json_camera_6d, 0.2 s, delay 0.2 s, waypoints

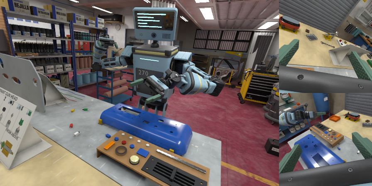R -223 -341 1010, 35 59 -72, -90 2 -43, 110. L 2 -4 611, -80 30 -52, -58 -60 55, 110. Base. Camera 479, 8 -94 -33
{"right": {"position": [-0.223, -0.341, 1.010], "rotation": [0.238, -0.805, -0.543, -0.904, 0.020, -0.426], "gripper": 0.110}, "left": {"position": [0.002, -0.004, 0.611], "rotation": [0.146, -0.744, -0.652, -0.580, -0.599, 0.553], "gripper": 0.110}, "base": [0.000, 0.000, 0.000]}

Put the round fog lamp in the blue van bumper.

{"right": {"position": [-0.222, -0.342, 1.010], "rotation": [0.240, -0.807, -0.540, -0.903, 0.019, -0.430], "gripper": 0.110}, "left": {"position": [0.029, 0.090, 0.622], "rotation": [-0.151, -0.681, -0.716, -0.752, -0.391, 0.531], "gripper": 0.110}, "base": [0.000, 0.000, 0.000]}
